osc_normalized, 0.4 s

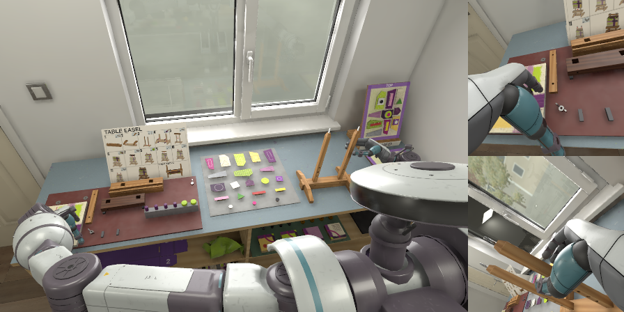R 764 -397 246, 4 100 -2, 100 -4 -5, 44, tips 21 25 153, 30 90 154, 6 90 154. L 642 876 87, -5 -24 -97, -93 -35 14, 84, tips 22 14 152, 22 -128 153, 8 -55 93. Base. Camera -140 383 1112, 73 -16 -67, -19 -98 2

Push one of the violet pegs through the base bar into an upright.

[-0.006, -0.155, 0.014, 0.000, 0.000, 0.000, 0.25, 0.000, 0.000, 0.000, 0.000, 0.000, 0.000, 0.000, 0.000, 0.000, 0.000, 0.000, 0.000, 0.000, 0.000, 0.000, -0.42, 0.000, 0.000, 0.000, 0.000, 0.000, 0.000, 0.000, 0.000, 0.000, 0.000, 0.000, 0.000]
